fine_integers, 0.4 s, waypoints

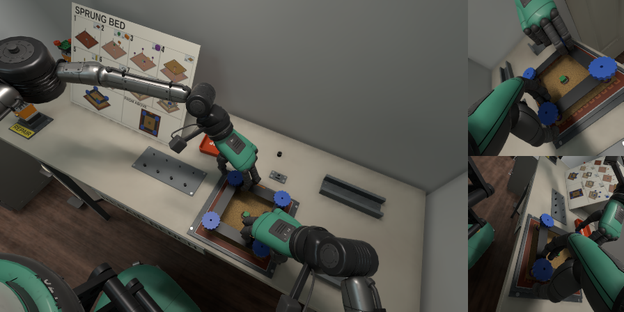R 413 -187 59, 0 0 -100, 5 100 0, 52, tips 15 14 124, 24 80 125, 6 80 125, -9 40 62, -21 39 57. L 504 -33 55, -1 1 -100, -13 99 1, 49, tips 15 -15 124, 25 -80 126, 6 -79 125, -10 -41 61, -21 -39 55. Base. Camera 257 -211 603, 45 34 -83, 65 -76 4
41326,-18741,5917,745,31373,-38,5156,1467,1383,12445,2382,8029,12513,633,8049,12488,-941,4002,6218,-2084,3856,5737,50391,-3275,5507,1972,-31296,-188,4934,1495,-1510,12419,2502,-7994,12556,628,-7893,12478,-1015,-4074,6129,-2148,-3931,5549,0,0,0

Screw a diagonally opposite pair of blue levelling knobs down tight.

41290,-18757,5884,-9088,30014,27,4960,1471,1539,12447,2377,7856,12515,632,7884,12489,-991,4002,6508,-2073,3874,5833,50531,-3279,5505,11721,-29155,-162,4893,1519,-1512,12418,2368,-7783,12548,664,-7825,12545,-1014,-4030,6506,-2074,-3917,5898,-36,-5,-4
